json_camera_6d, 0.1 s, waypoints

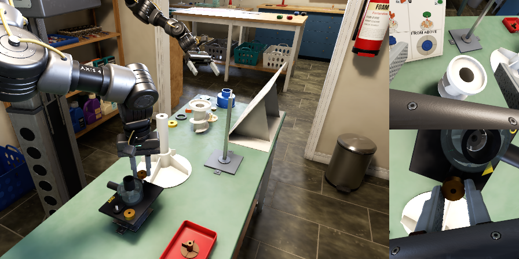R -153 123 759, -2 86 50, -98 7 -16, 26. L 53 -256 1172, 41 78 -48, -83 10 -54, 110. Base. Camera 1356, 2 -86 -51
{"right": {"position": [-0.153, 0.123, 0.759], "rotation": [0.179, 0.496, -0.849, -0.984, 0.074, -0.164], "gripper": 0.026}, "left": {"position": [0.053, -0.256, 1.172], "rotation": [0.372, -0.624, -0.687, -0.835, 0.099, -0.542], "gripper": 0.110}, "base": [0.000, 0.000, 0.000]}

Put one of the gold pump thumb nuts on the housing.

{"right": {"position": [-0.153, 0.128, 0.761], "rotation": [0.180, 0.496, -0.849, -0.984, 0.074, -0.165], "gripper": 0.016}, "left": {"position": [0.053, -0.256, 1.173], "rotation": [0.372, -0.624, -0.687, -0.835, 0.099, -0.542], "gripper": 0.110}, "base": [0.000, 0.000, -0.001]}
